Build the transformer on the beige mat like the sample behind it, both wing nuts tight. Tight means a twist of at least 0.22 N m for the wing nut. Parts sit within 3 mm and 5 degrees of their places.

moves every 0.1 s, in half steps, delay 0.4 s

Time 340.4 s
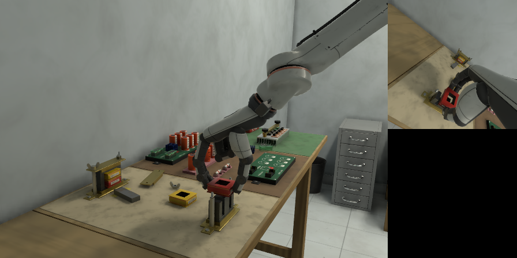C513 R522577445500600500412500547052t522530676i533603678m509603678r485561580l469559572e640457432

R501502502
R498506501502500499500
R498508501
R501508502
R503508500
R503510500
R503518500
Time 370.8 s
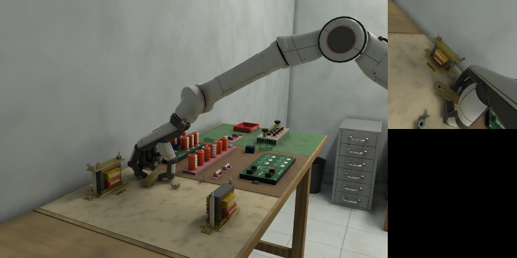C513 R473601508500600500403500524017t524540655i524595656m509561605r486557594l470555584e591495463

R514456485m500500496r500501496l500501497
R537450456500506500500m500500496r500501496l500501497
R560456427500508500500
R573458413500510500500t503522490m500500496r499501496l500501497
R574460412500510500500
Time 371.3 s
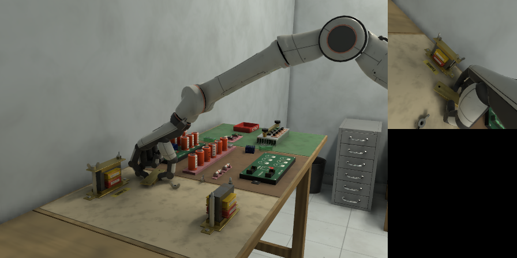C513 R473599507500600500403500525013t524542654i524593655m509562597r486557587l470557578e592494463

R574464412499510498500m500501497r499501497l500501498
R577464409499508498500
R577462409500508497500t502522490m500502498r500502498l500501499
R576462410499510496500
R573464410498510497500
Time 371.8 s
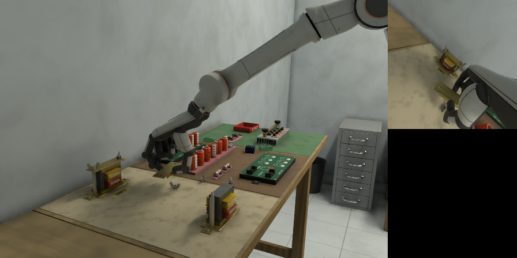C513 R490587487498600501406498533013t525542654i525593655m509562591r486559581l469559574e610471448

R576464410498510497500
R577468409499510496500
R571478414500510497500
R550508439
R526534471498502497500
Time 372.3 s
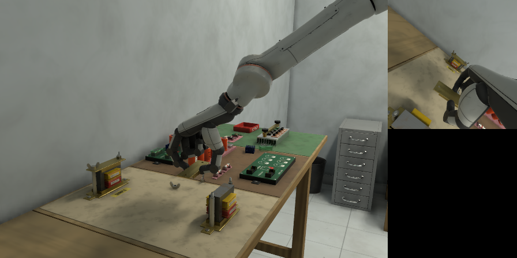C513 R509577462498600501409497542014t525542654i525593655m509564589r486560580l469560572e632460436

R512532489
hold
hold
hold
hold
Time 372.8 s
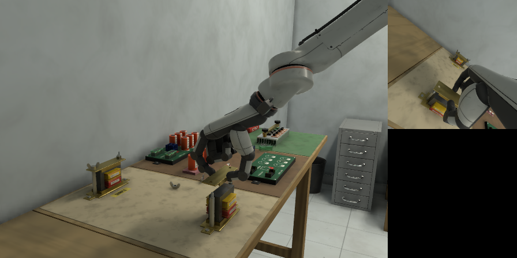C513 R522578447499600501412498547014t525542654i525593655m509564589r486560580l469560572e640457432

hold
hold
R502502503498498497500
R502506506496496495500
R501508504495498496500
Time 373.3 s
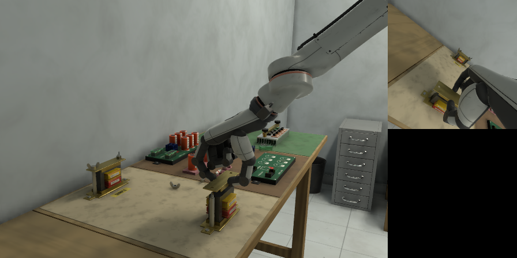C513 R522579446499600501412499547014t525542654i525593655m509564589r486560580l469560572e640457432

R502508503
R503510500500500500500
R503512500
R503514500
R503514500
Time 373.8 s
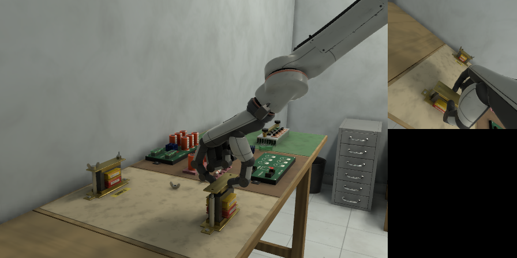C513 R522581447502600498411503546014t525542654i525593655m509564589r486560580l469560572e638458432

R503510500
hold
hold
hold
hold
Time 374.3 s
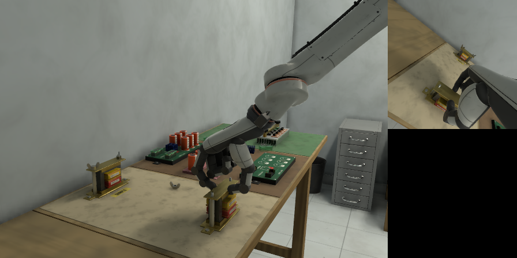C513 R522584447502600498411502545014t525542654i525593655m509564589r486560580l469560572e636458432

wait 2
Rt501511496i502489496
Rt499500500i500499500
Rt500499500i500501500
Rt500498500i500502500
R501500502t500498500i500502500
Rt500497500i500502500
Rt499492502i499506500m500499506r500500504l501497503
Rt499494500i499505500m500499508r500498505l500498504
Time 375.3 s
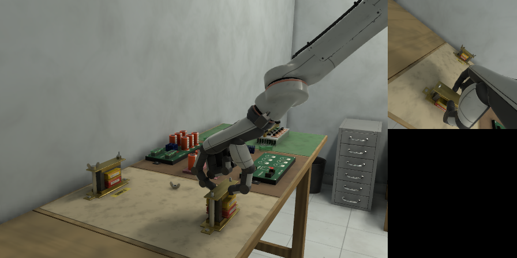C513 R522584447502600498411502545017t524541654i524594656m509564589r486560580l469560572e636458432

Rm500499508r500496506l501497508
Rm500500509r500498507l500499505
Rm500500508
Rm500499507r500500506l500500502
Rr500500503l501500502
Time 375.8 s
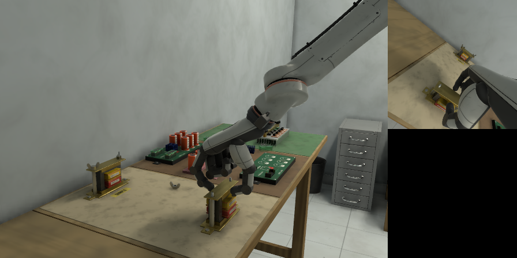C513 R522585447502600498411502545027t524533655i524600656m509563595r486559584l469558576e636458432

Rr500500503l501500502
Rr500500502l501500502
Rl500500502
R501484502t500507500i500495501l501499502
R501464502t501507500i501490501
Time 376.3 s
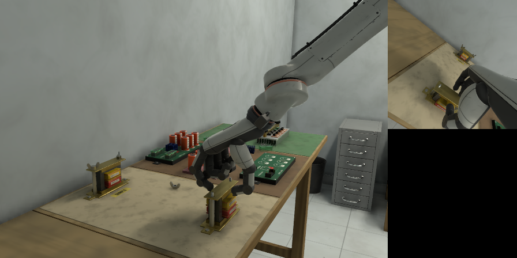C513 R522585447502600498411502545027t524533654i524600656m509561605r486557592l469556582e636458432

R499450518500502500500
R494450549500504500500
R486470579500508500500t500501500
R482504597501510502500t499498500
R480526606503512500500t500501499i501494498m500500499r500500499l500500499
R480532609503512500500t500501500i500499500m499500500r499500500l500500501
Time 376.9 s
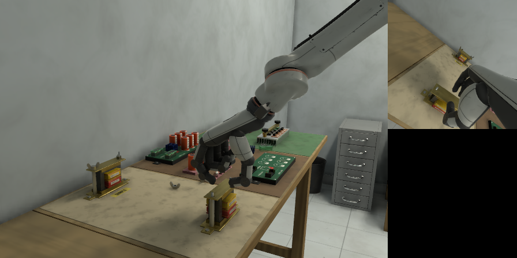C513 R522579448502600498411502546016t524539654i524592657m509561605r486557594l470556584e639458432

R479532611502512503500t500504499i500497499
R479532611502512503500t500503501i499502501r500500501l500500501
R479532611504512502500
R479532611504512502500
R484534591504510502500i500501500
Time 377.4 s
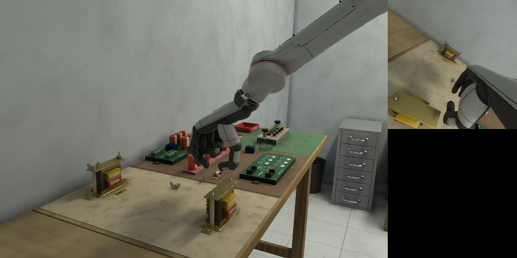C513 R516580476502600498416502555013t524540654i525588656m509561605r486557593l470556584e629461440

R492536557
R497530527
R500512510502502503500
hold
hold
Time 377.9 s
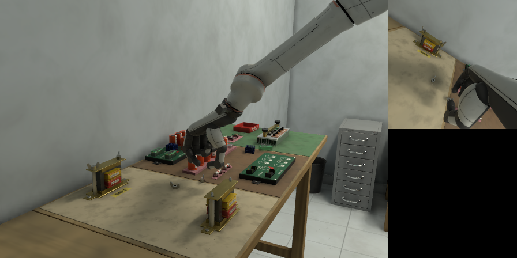C513 R511589502501600499422501562011t524543655i525590657m508561605r486557594l470556585e617468451

hold
hold
hold
hold
R502514499
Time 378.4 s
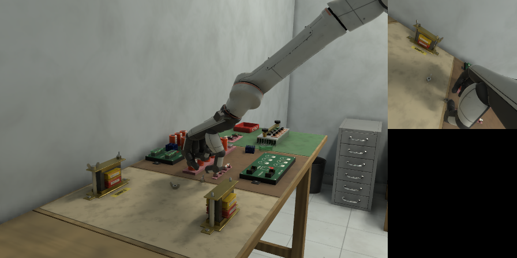C513 R511592505500600500422500563011t524543655i525590657m508561605r486557594l470556585e616469451

R499530498
R500534497
R502526499500500500500t500503500i500497500
R503512500t500505500i500495500
R503504500
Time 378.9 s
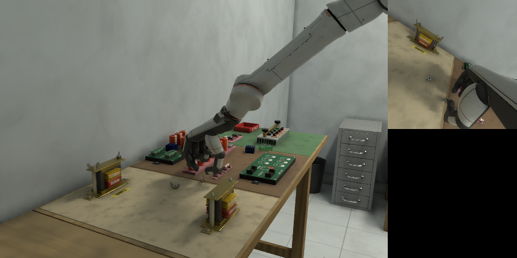C513 R511596505500600500422500563011t524543655i525590657m508561605r486557594l470556585e614470452

Rt500504500i500494500
Ri501494500m500501501
Rt500502500i501494500
Rt500503499i501494499
Rt500504500i500494500
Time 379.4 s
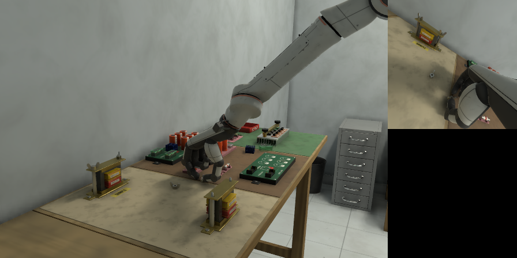C513 R511599505500600500422500563004t524548655i525586657m508561605r486557594l470556585e613471453

Rt500504500i500494500
Rt500500499i500499499
Rt501502498i501497497m500500499r500501498l501500499
Rt501504497i501495496m500500495r500500496l501500496
R502494499t501506497i501494497r500500496
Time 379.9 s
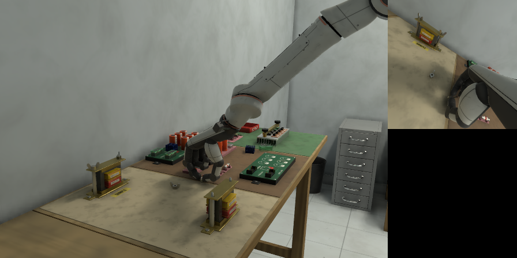C513 R511599505500600500422500563000t524551656i526579658m509562605r486557594l470556585e613471453

R503476498m500500495r500500496l501501496
R506454491500498500500t501507497i501494497m500500496r500500496l501501496
R514440465500494500500m500500496r500500496
R525438432500492500500m500500496r500501496l500501497
R533444409500488500500m500500496r500501496l500501497
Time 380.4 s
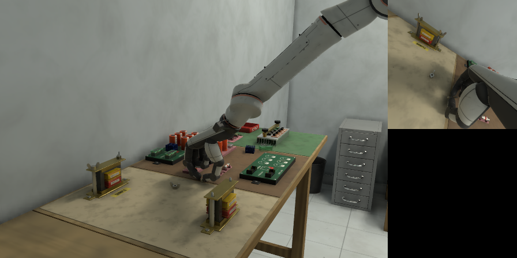C513 R511599504500600500422500563000t524550655i526579657m509562601r486557590l470556581e613471453

R537452401499486498500m500500496r499501496l500501497
R541458396499486498500m500500496r499501496l500501497
R541460396499486498500m500501496l500501497
R540460395498486497500
R537464401498488497500m500502498r500502498l500501498
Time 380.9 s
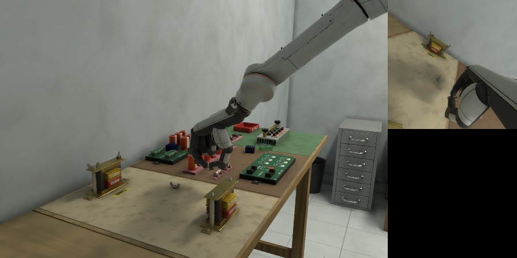C513 R517583486499600501417499556000t524550655i526579657m509562594r486558584l470558575e628461442

R529486424496490498500
R520508453496492498500
R509514479r499502499
hold
hold
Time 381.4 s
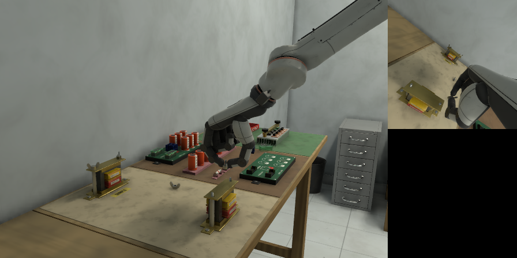C513 R526574461499600502411499546000t524550655i526579657m509564590r486559580l469559572e645457434

hold
hold
hold
hold
R503502500497500500500
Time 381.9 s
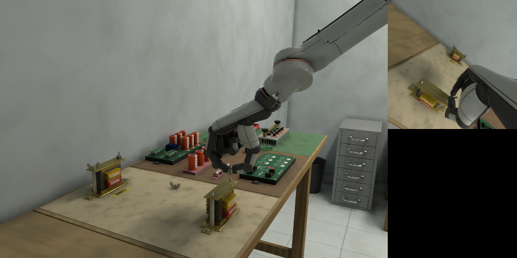C513 R527576458500600500411500545000t524550655i526579657m509564589r485561579l469560572e645457433

R502506499494500499500
R500508500
R501508502
R503508500498500501500
R503506500
R503506500
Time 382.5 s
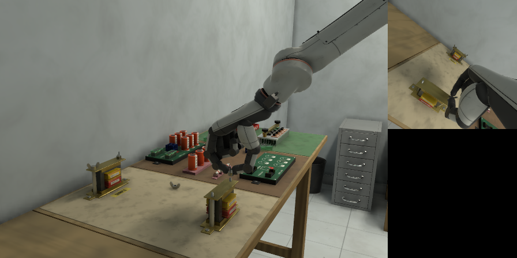C513 R527577458501600498411502545000t524550655i526579657m509564589r485561579l469560572e644457434

R503506500
R503504500
R502502499
hold
hold
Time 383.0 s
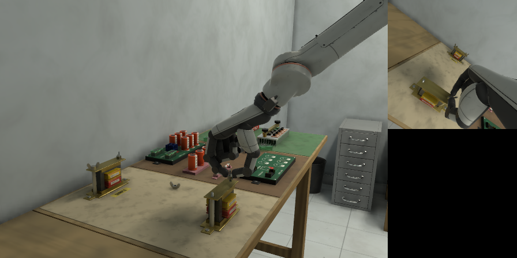C513 R527579458501600497411502545000t524550655i526579657m509564589r485561579l469560572e643457434

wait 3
Rt500503499i500497499
Rt500499500i500499500
Ri500501500
Rt500498500i500502500
R503500500t500497500i499503500
Rt500497500i499504500
R501498502t500493500i499509500m500498506r500498505l501498505
Rt500496500m500499508l500498504
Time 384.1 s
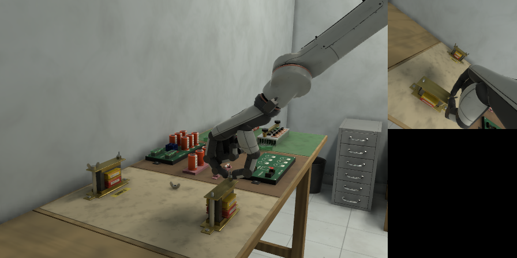C513 R527580458500600497411502545000t524550654i526579657m509564589r485561579l469560572e643457434

Rm500500508r500497510l501497508
Rm500500509l500499504
Rm500499507r500500505
Rm500498506r500500503l501500502
Ri500500499m500500503r500500503l501500502
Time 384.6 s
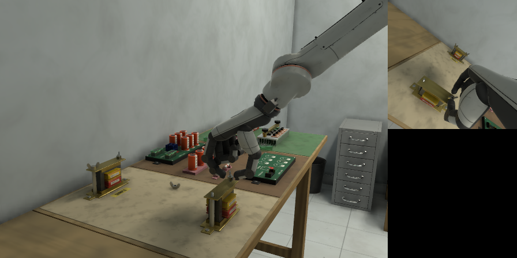C513 R527580458501600497411502545011t524543655i525589657m509563596r485559584l469558576e643457434

Rl501500502
Rr500500502l500500502
R503496500l500500502
R503492500t500494500i499506500
R501488502l501500502
